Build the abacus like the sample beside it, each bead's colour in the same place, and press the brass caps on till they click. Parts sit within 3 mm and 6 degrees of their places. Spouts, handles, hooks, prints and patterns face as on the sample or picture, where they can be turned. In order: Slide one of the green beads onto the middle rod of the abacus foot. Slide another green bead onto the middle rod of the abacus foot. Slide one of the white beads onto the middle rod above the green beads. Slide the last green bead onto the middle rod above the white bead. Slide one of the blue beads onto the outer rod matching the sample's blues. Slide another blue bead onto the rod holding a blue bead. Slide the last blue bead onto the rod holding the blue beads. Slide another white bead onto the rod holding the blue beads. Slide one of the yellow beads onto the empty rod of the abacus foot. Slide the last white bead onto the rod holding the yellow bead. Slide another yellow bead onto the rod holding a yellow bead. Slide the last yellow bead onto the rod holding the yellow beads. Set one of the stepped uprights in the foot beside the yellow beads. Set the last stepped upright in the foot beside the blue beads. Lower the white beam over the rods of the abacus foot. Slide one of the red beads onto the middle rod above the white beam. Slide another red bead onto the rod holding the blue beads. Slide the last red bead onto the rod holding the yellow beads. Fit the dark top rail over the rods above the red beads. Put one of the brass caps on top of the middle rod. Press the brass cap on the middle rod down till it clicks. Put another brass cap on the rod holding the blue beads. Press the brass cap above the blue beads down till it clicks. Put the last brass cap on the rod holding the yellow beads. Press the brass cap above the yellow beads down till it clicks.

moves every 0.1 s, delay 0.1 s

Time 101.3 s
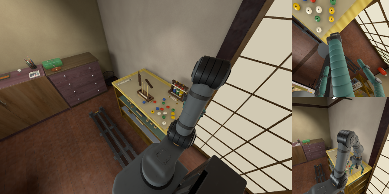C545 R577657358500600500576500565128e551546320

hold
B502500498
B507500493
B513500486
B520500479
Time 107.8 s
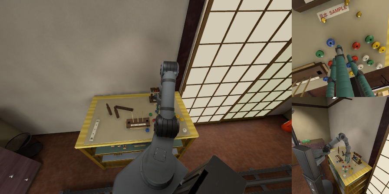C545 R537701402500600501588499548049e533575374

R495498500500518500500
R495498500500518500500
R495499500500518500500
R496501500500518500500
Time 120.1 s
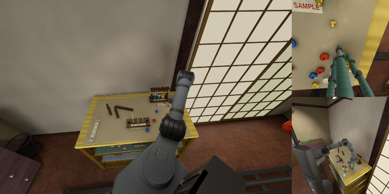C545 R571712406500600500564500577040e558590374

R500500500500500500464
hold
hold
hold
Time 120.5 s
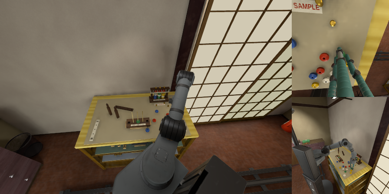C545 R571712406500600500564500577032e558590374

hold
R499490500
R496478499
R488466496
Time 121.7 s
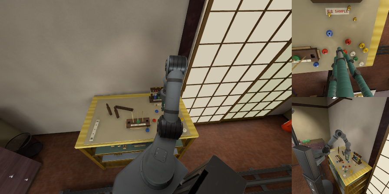C545 R543683397501600501570498571032e537562361

R451478485499504500500
R452478485499505500500
R453478485499505500500
R452478485499504501500
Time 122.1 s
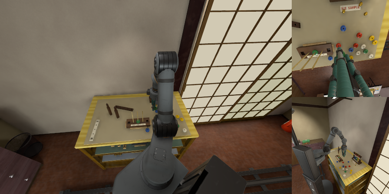C545 R520672390501600501576499565032e523554352

R452478485499504501500
R453478485499504501500
R453479485500504500500
R457486487500504500500
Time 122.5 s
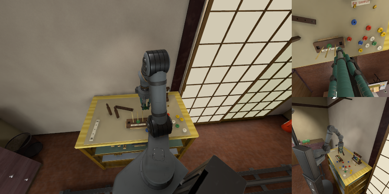C545 R502663384500600501579499561032e511549342

R464496489499503500500
R476508493
R488516497
R496513499
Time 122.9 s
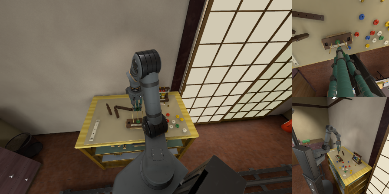C545 R486662379501600500582499558032e503548339

R499506499
hold
hold
hold
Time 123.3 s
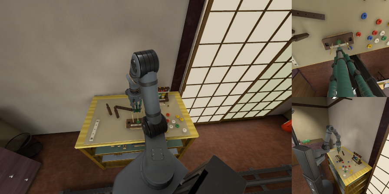C545 R485665379500600500582500558032e501549341

R501506501
R501513501
R500519500
R500524500
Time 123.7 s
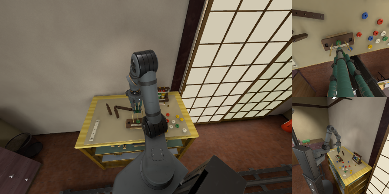C545 R485668379500600500582500558032e500550343

R500533500
R499542500
R499546500
R500545500501500501500
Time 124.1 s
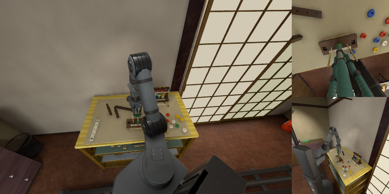C545 R485684379501600500582500558032e495556353

R500538499
R500527499501500501510
R500515500500500500508
R500506500
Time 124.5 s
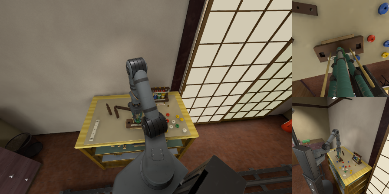C545 R485698379500600500582500558032e490567365

hold
R500500500
hold
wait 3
R500489500
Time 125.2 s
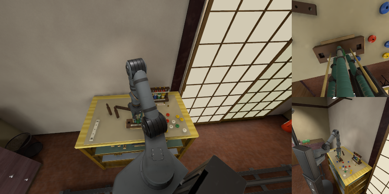C545 R485700379500600500582500558040e490568366

R500476500
R500462499
R500452499
R500446500
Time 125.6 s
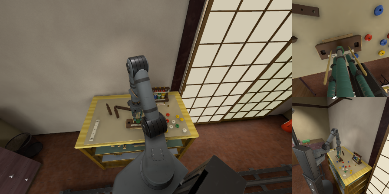C545 R485690379500600500582500558040e493561359

R501446501
R504452500
R510462499
R522481497
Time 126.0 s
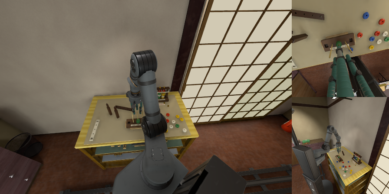C545 R486668379500600501582500558040e501550342

R534499496500500500508
R543514495
R548522494
R550525494
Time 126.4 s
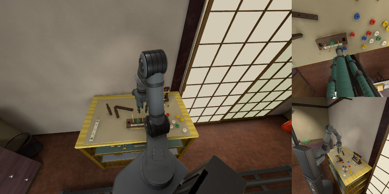C545 R496664378499600501582500558043e510548338

R550524494
R550524494
R550524493
R550524494
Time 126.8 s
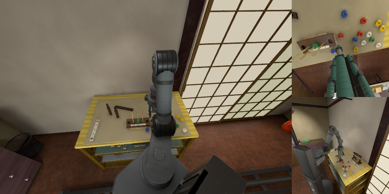C545 R520676375499600501582500558048e522551345

R550524494
R550524494
R549525494
R544530494
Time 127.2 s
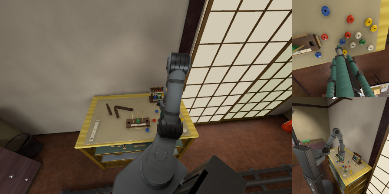C545 R542687372499600501582500558048e538557353

R537534495
R523532497
R510527499
R502516500
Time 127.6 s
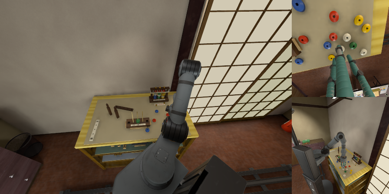C545 R558700369500600500582500558048e554568361

R500505501
R500500501
hold
hold
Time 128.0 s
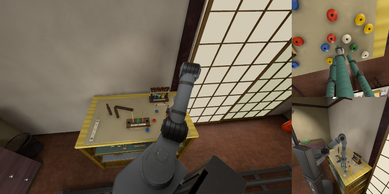C545 R559705370500600501582500558048e556572364

R500506500
R500512500
R500515500
R500515501500500500460
